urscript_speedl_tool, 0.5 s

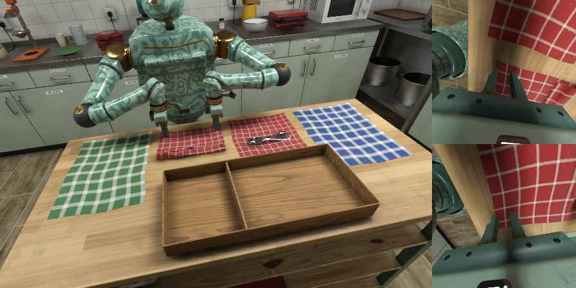R -261 593 821, 1 100 1, 17 1 -98, 26. L -34 593 856, 0 100 1, 18 1 -98, 26. Base. Camera 606, -4 63 77, 100 6 0

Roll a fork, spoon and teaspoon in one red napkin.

speedl(in_tool([0.000, 0.006, 0.000, 0.00, 0.00, -0.01]), a=5) # right
rq_move(224) # right
speedl(in_tool([0.000, 0.006, 0.002, 0.01, 0.01, 0.00]), a=5) # left
rq_move(222) # left
set_base([0.000, 0.000, 0.000])
